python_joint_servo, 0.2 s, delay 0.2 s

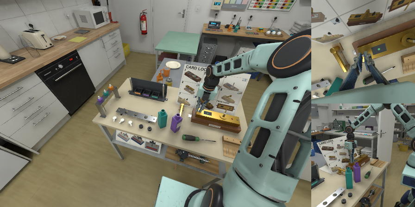R joints 16 41 27 95 -23 50 -154, 557 34 93, 0 0 -100, -10 -100 0, 8. Torso joints 405. Base. Camera -4 159 681, 65 20 -73, 30 -95 0
arm.servo_j([0.279, 0.708, 0.478, 1.657, -0.400, 0.875, -2.683])
arm.gripper.move(0.008)
torso.move(0.405)
base.move(0.000, 0.000, 0.000)

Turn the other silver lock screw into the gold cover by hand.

arm.servo_j([0.270, 0.705, 0.464, 1.658, -0.388, 0.872, -2.635])
arm.gripper.move(0.000)
